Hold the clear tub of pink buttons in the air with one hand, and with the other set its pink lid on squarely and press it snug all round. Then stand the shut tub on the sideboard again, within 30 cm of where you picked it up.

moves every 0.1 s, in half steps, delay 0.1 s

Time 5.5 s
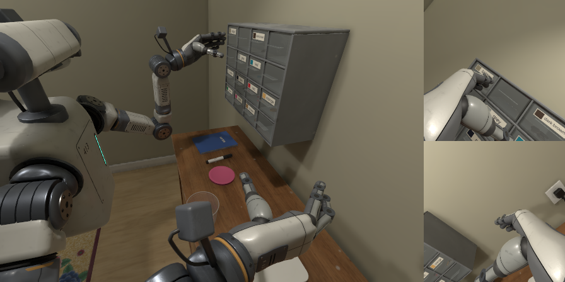C533 R529558309525508596597498475096t515488623i521606624m504606625r487607622l472604602e447601247 L510522436600500490491540409096t515512623i521394624m504394625r487393622l472396602e447599429

hold
Rt500499499i500502499
Rt500492497i500509496m500505498r500503499
Rt499485492i500517490m500514492r500509495l499505497
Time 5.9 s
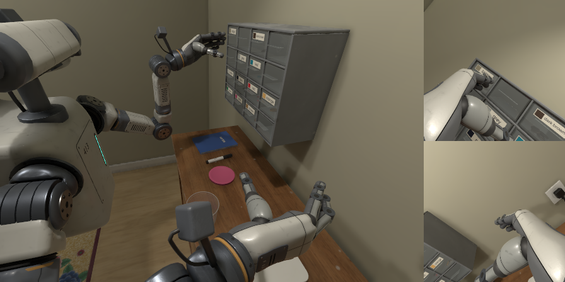C533 R529558309525508596597498475096t515488623i521606624m504606625r487607622l472604602e447601247 L510522436600500490491540409096t515512623i521394624m504394625r487393622l472396602e447599429

Rt500480487i500523484m500517488r500516490l499511492
Rt501483487m500516488r500517488l498518484
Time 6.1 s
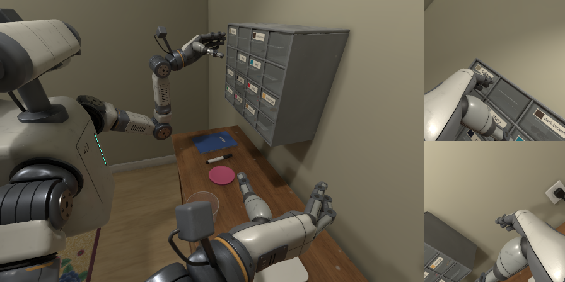C533 R529558309525508596597498475096t515478619i521615620m504615621r487612619l471607601e447601247 L510522436600500490491540409096t515512623i521394624m504394625r487393622l472396602e447599429

Rt499490491i500510490m500509492l499514487
Rt500494495i500504495m500508494r500507494
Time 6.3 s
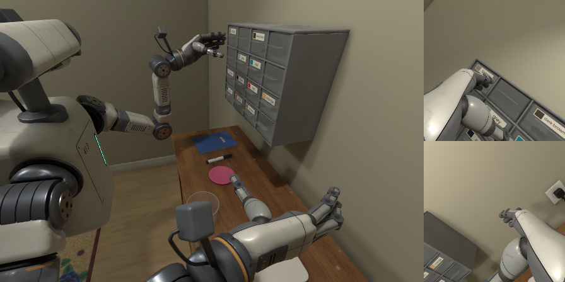C533 R529558309525508596597498475096t515468611i521627610m504625613r487623611l470618592e447601247 L510522436600500490491540409096t515512623i521394624m504394625r487393622l472396602e447599429

Rt500498497r500506495l499504495
Rl499503496
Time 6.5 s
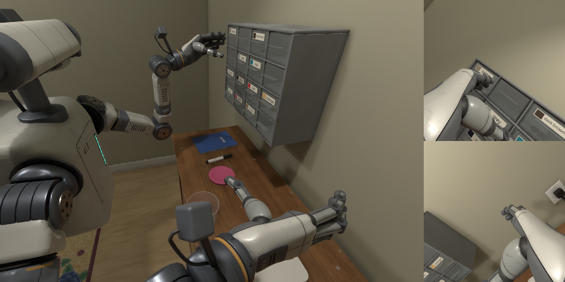C533 R529558309525508596597498475096t515464608i521629608m504628610r487627608l470622587e447601247 L510522436600500490491540409096t515512623i521394624m504394625r487393622l472396602e447599429

Rm500501499r500503497e495492493
Re489478482
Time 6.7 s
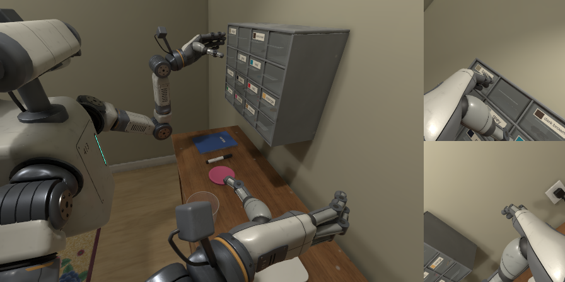C533 R529558309525508596597498475096t515464606i521629607m504630609r487630605l470623586e447600246 L510522436600500490491540409096t515512623i521394624m504394625r487393622l472396602e447599429

Re484468476
Re484464476
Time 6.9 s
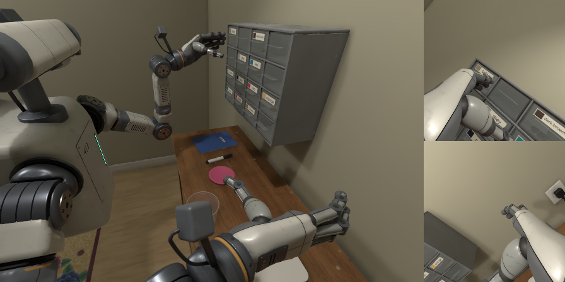C533 R529558309525508596597498475096t515464606i521629607m504630608r487631604l470623586e445596244 L510522436600500490491540409096t515512623i521394624m504394625r487393622l472396602e447599429

Re484466478
R502504507503500500500t500505505i500495505m500495505r500495505l502495505e492474485 L497508497503502503500
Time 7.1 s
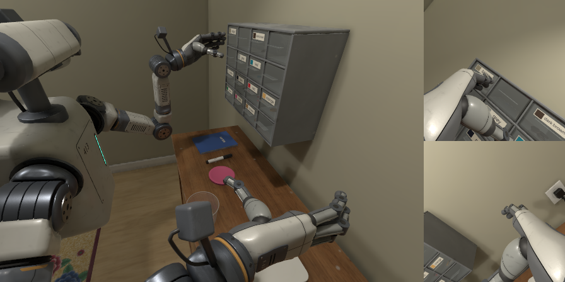C533 R529558309525508596597498475096t515464606i521629607m504630608r487631604l470623586e443593241 L510522436600500490491540409096t515512623i521394624m504394625r487393622l472396602e447599429

R507512519507498498500e500488494 L489524491506506508500
R512522535510494495500i500494504m500494504r500495504 L482542487511510515500
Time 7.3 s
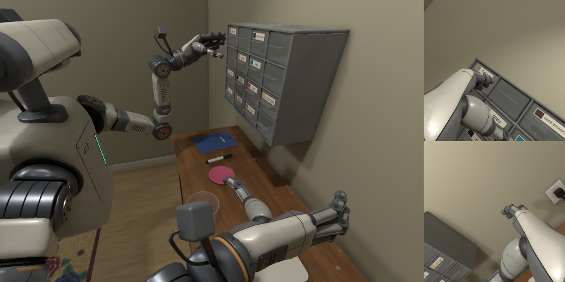C533 R529559310525507597597498475096t515466608i521627610m504628611r487629606l471620589e443591240 L509523436599502489489542410096t515512623i521394624m504394625r487393622l472396602e445600430

R515532550514492493500t500503503i500495504m500495504r500495504 L474556481517512523500
R513540559513490490500i500497502 L471566475519516527500
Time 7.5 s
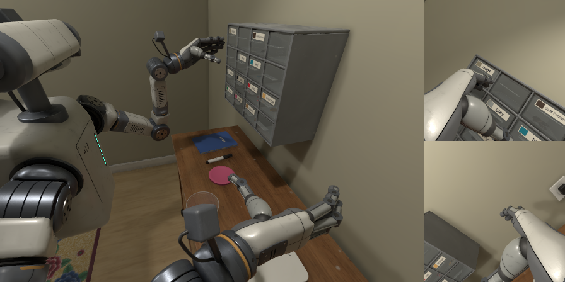C533 R531561315523502597597497478096t515468611i521624612m504625613r487626609l472616593e445591241 L507529434598509485483545412096t515512623i521394624m504394625r487393622l472396602e440603432

R507542562509488489500t500503502m500498502 L473570474519516527500
R503542558505486488500t500501500i500498501m500499500e534468495 L474568475519516527500
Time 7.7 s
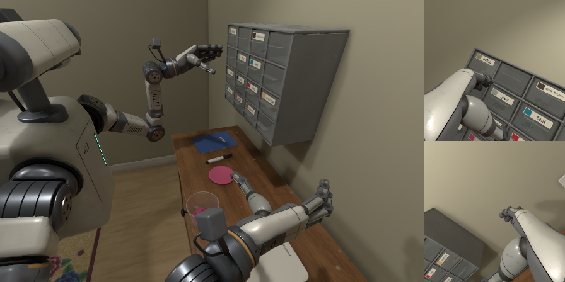C533 R531566321518496598598494482096t515470613i521622614m504623615r487623611l472616593e448592242 L503537431596521481473549417096t515512623i521394624m504394625r487393622l472396602e433605434

R497542553502486489500t500505503i500496502m500497501e539436486 L477564478517516526500
R496544544498486490500t499500500i500499500m500499500e538448493 L480560483519516524500
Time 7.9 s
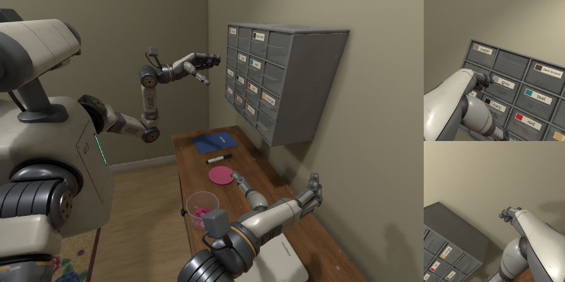C533 R531570328512494599599490487096t515471613i521621614m504622615r487623612l472616593e452585240 L500545428592532477463551423096t515512623i521394624m504394625r487393622l472396602e427607436

R492546543496484489500t500503502i500498501m500498501e537476506 L485562484519516524500
R486552544494482489500t500507504i500497502m500498501 L489564485519516527500
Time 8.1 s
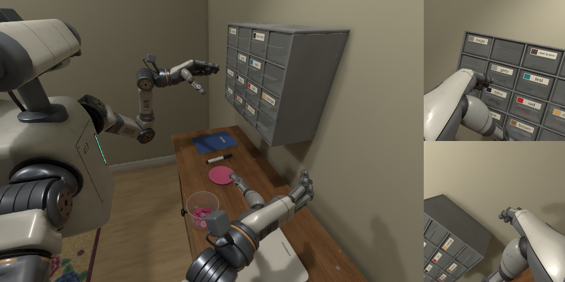C533 R530575333506494600599486493096t515473614i521619615m504621616r487623612l472616593e457582241 L498552426587542474454553429096t515512623i521394624m504394625r487393622l472396602e421609437

R482554540491480489500t500509504i500495502 L493566483519516527500
R480554536491478489500t500497498i500503499m500502499 L494572482521516528500
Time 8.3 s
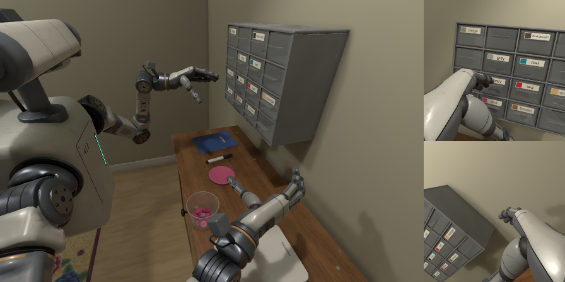C533 R528580337499497600598481500096t515476616i521617616m504619617r487623612l472616593e460582242 L497559424581552472444552436096t515512623i521394624m504394625r487393622l472396602e416609437

R481552528489478491500 L498572477519516527500
R479552524487478491500 L501574474519516527500
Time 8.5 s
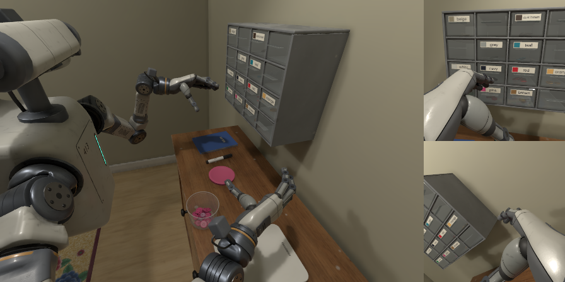C533 R525586341490500600597477509096t515477616i521618616m504620616r487623612l472616593e463582244 L496568422573562472435551443096t515512623i521394624m504394625r487393622l472396602e412610438

R479550519485480493500 L505574476519516527500
R478550513485480495500e519492509 L508574478521518528500
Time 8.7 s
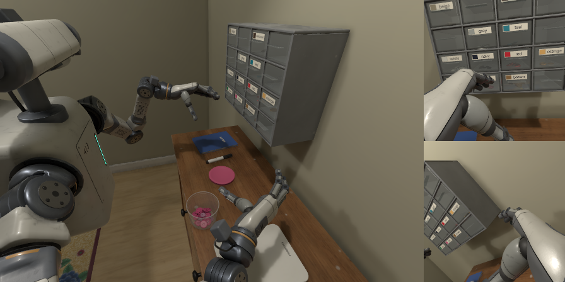C533 R523592343482505598595475518096t515472614i521621615m504622615r487623612l472616593e465582245 L496576419565571472427547451096t515512623i521394624m504394625r487393622l472396602e410609438

R481548507485480495500e522484508 L513572479521518528500
R480546504484480497500e521488510 L514572481519516527500
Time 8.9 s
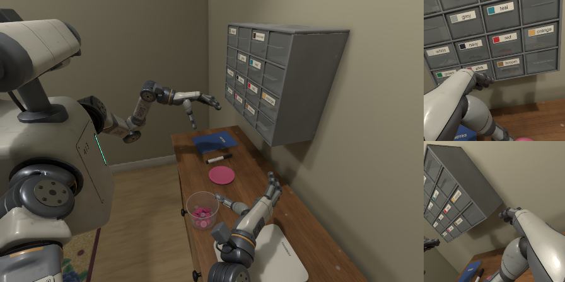C533 R520597345475511596593474527096t515472614i521621615m504622615r487623612l472616593e467581246 L496585417555580474419543460096t515512623i521394624m504394625r487393622l472396602e409608440

R479548500484478500500e519488509 L516572482519516527500
R479548497486480501500e519486509 L517570483520516525500
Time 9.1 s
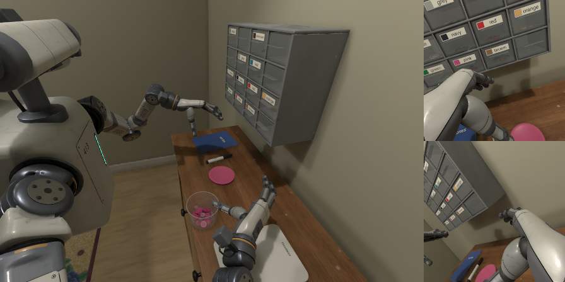C533 R517603345467517593590475536096t515472614i521621615m504622615r487623612l472616593e469580247 L498594415544587477413536468096t515512623i521394624m504394625r487393622l472396602e410607440

R480544496484480500500e521482510 L517570483520516525500
R480544493483480501500e526470512 L517572483519516527500
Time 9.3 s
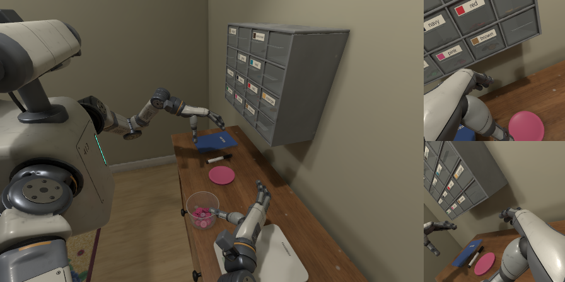C533 R515608344460521589587477544096t515472614i521621615m504622615r487623612l472616593e471578248 L499602413534592482407530476096t515512623i521394624m504394625r487393622l472396602e413606441

R479542490483482504500e528466514 L518572482519516527500
R481538486483482507500e527468515 L518570482519516527500
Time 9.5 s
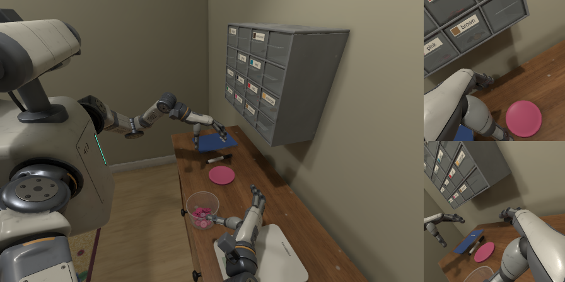C533 R512613343453526584583481552096t515472614i521621615m504622615r487623612l472616593e474574250 L501610411523596487404521484096t515512623i521394624m504394625r487393622l472396602e417606440

R482534487483484507500e522472514 L514562483517514523500
R485530487486486504500e518480513 L512552486516512519500
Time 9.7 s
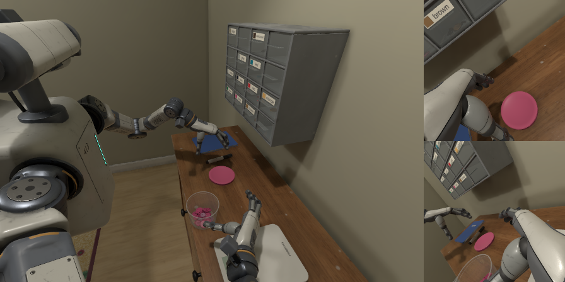C533 R510617341447530579580487558096t515472614i521621615m504622615r487623612l472616593e477571251 L502618410512599493401512491096t515512623i521394624m504394625r487393622l472396602e421607439

R488524490489490504500e512486510 L509540489511510515500
R492516493492494503500e509492508 L507528492508506509500
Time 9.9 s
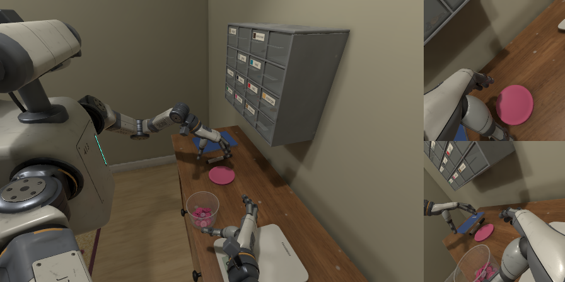C533 R508620340443533575577491563096t515472614i521621615m504622615r487623612l472616593e478569252 L503623409505600498400505496096t515512623i521394624m504394625r487393622l472396602e423607438

R495508496496496502500e505496504 L503516497505502504500
Re503500503
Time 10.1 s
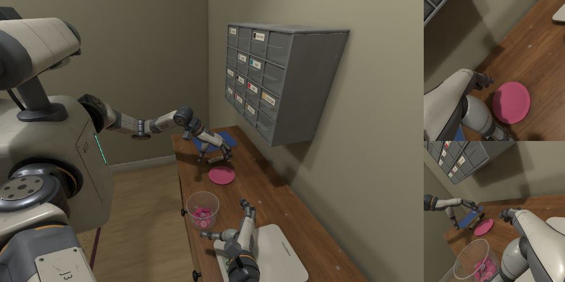C533 R507622339441534573576493564096t515472614i521621615m504622615r487623612l472616593e479569253 L503626408502600500400502498096t515512623i521394624m504394625r487393622l472396602e424607437

hold
hold
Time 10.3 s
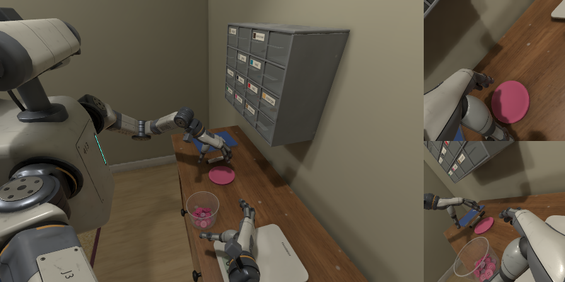C533 R507622339441534573576493565096t515472614i521621615m504622615r487623612l472616593e479569253 L503626408502600501400502498096t515512623i521394624m504394625r487393622l472396602e424607437

hold
Lt500503499i500496498m500498499
Lt500511495i500486493m500492496r500495498l500498499
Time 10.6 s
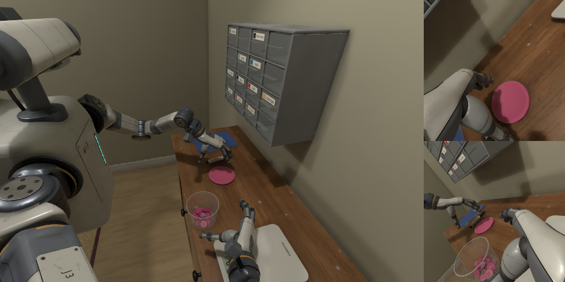C533 R507622339441534573576493565096t515472614i521621615m504622615r487623612l472616593e479569253 L503626408502600501400502498096t515512623i521394624m504393625r487393622l472396602e424607437

Lt500518489i500481488m500485491r500489494l499493495
Lt504521485i500480486m500484489r500480487l498485488
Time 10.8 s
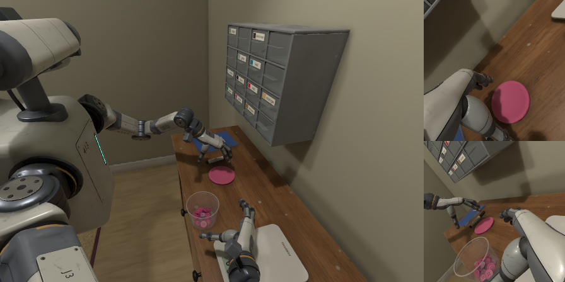C533 R507622339441534573576493565096t515472614i521621615m504622615r487623612l472617593e479569253 L503626408502600500400502498096t515522619i521385620m504387622r487389620l472394601e424607437

Lt500514488i500486487m500484487r500484488l498483485
Lt501508493m500489491r500491492
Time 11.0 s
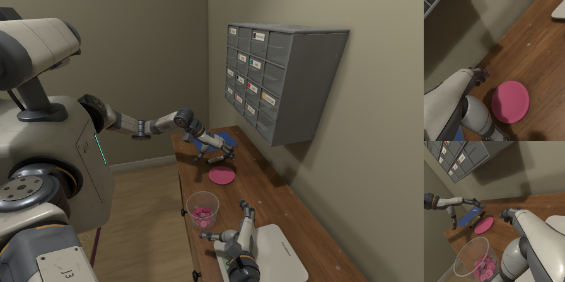C533 R507622339441534573576493565096t515472614i521621615m504622615r487623612l472617593e479569253 L503626408502600500400502498096t517534609i521374611m504376614r487376611l470383592e424607437

Lt497503497r500494494
Lt499501499l499496495
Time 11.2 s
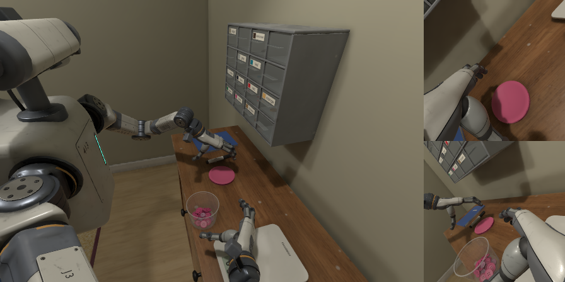C533 R507622339441534573576493565096t515472614i521621615m504622615r487623612l472617593e479569253 L503626408502600500400502498096t516536607i521371607m504370609r487373608l470377586e424607437

R497502503t500504502i500497502m500497502r500496503l500499501 L501502498t499496503i500506505m500505504r500504504l502505505
R491514511t500506503i500495502m500498500 L508514499t500490508i500510508r500505504l502505505
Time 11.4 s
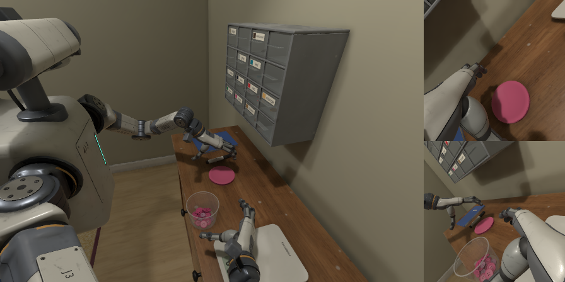C533 R507622339441534573576493565096t515472614i521621615m504621616r487622612l472616593e479569253 L503626408502600501400502498096t515536607i521372608m504371609r487371606l470377586e424607437

R482526521t500503502i500497502m500497502r500497502 L517526499499500502500i500507506m500505504r500505504
R474536530t500505503i500496502m500499501 L524536497t500497503i500504504m500505504r500505504l500501501
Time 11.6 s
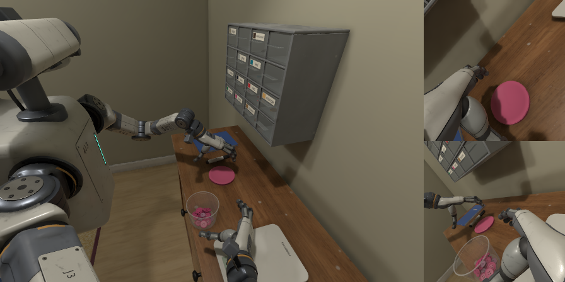C533 R505625341441534573576493565096t515476616i521617617m504619616r487619614l472615594e480570254 L505629408502600500400502498096t515529613i521379614m504375613r487376610l472384593e424608436

R467540535t501513505i500493503m500497501 L527542497t500500501i500502502m500505504
R466538539t501500500i500499500m500501500 L525544498t500501500
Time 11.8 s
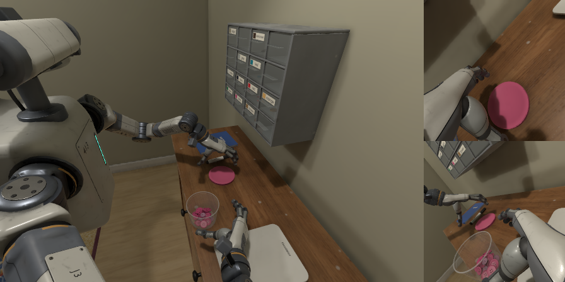C533 R502629345441534573576493565096t515480618i521615618m504618617r487619614l472615594e480573255 L508634408502600500400502498096t515528614i521379615m504378615r487378612l472384594e425609434

R466532542t500505502i500497501m500498501 L525544498t500498501l500499499
R470524538t500492497i500505498m500501501e511520518 L517540499498500499500t500500499i500502501
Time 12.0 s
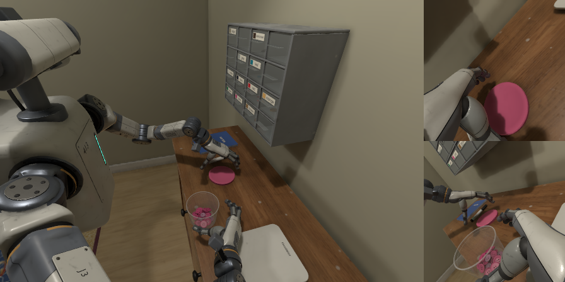C533 R498633350441534573576493565096t516481618i521614618m504619617r487619614l472615594e481576257 L511639408501600500400501498096t515528614i521380616m504380617r487379613l472384593e426610433

R478518529e511510515 L507532498t500494502i500505502m500503501
R483512520e506510511 L503524500t500499500i500501500m500501500
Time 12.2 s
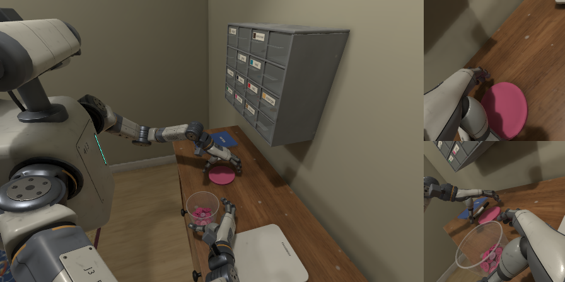C533 R495635353441534573576493565096t515478617i521616617m504618618r487619614l472615594e483578259 L512642407502600499400502498096t515527614i521382616m504380617r487380613l472384594e426612432

R488510514e503510508 L503516500t500499501i500499499m500499500
R493504508e502504504 L500508500i500497499m500498500
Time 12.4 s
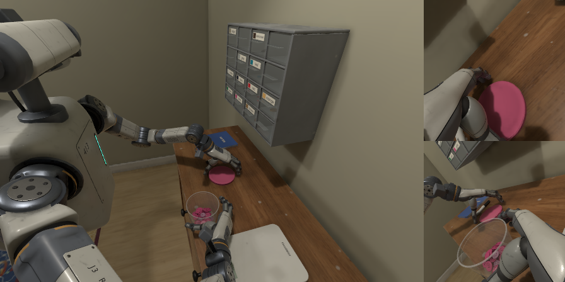C533 R494636354441534573576493565096t516476616i521617617m504619618r487619614l472615594e483579260 L512644407502600499400502498096t515525615i521382616m504381617r487380613l472384594e425612431

Lm500499500
hold
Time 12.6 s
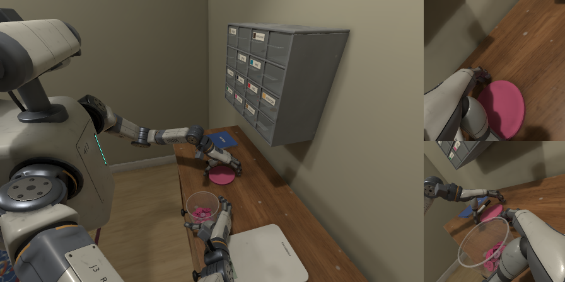C533 R493636355441534573576493565096t516476616i521618617m504619618r487619614l472615594e483579260 L512645407502600499400502498096t515526615i521381616m504380617r487380613l472384594e425612431

L500500500
hold
L500504500
L499508502
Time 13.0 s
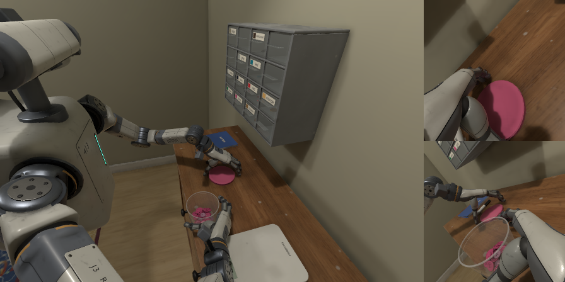C533 R493636355441534573576493565096t516476616i521618617m504619618r487619614l472615594e483579260 L512645407502600499400502498096t515526615i521381616m504380617r487380613l472384594e425612431

L499510502
L500508500
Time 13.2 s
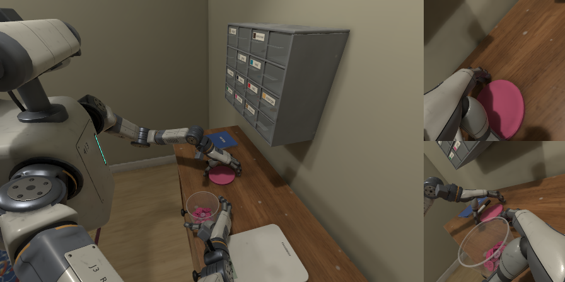C533 R493636355441534573576493565096t516476616i521618617m504619618r487619614l472615594e483579260 L512646407502600499400502498096t515526615i521381616m504380617r487380613l472384594e425612431

L500508500
L500510500
